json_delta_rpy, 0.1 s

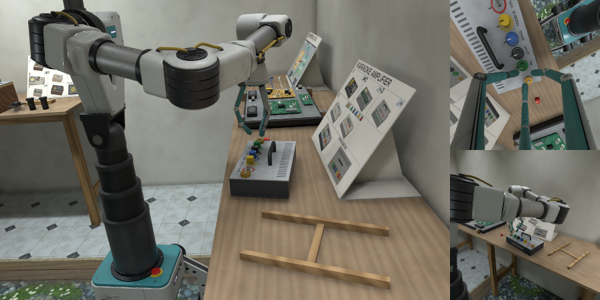R 481 0 109, -1 2 -100, -54 84 3, 30, tips 0 -22 199, 19 11 200, -18 11 199. Base. Camera 550 -999 471, -16 91 -38, 99 13 -9

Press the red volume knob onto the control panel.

{"arm": {"position": {"x": 3.3, "y": 25.9, "z": -3.0}, "rotation": {"roll": -0.3, "pitch": -0.1, "yaw": 5.4}}}
